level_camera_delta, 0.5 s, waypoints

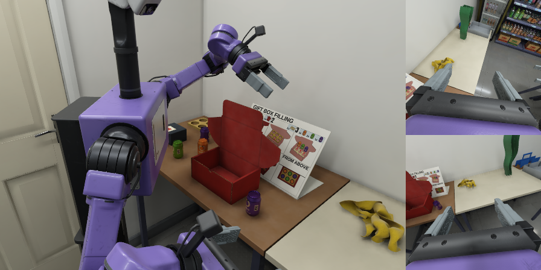R 83 373 322, 80 35 49, 52 -1 -85, 94. L 200 207 737, 68 51 -53, -62 0 -79, 94. Base. Camera 1565, 0 43 90, 100 -1 0

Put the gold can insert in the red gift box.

R501500501500500500500 L500500501500500500500 B538505658
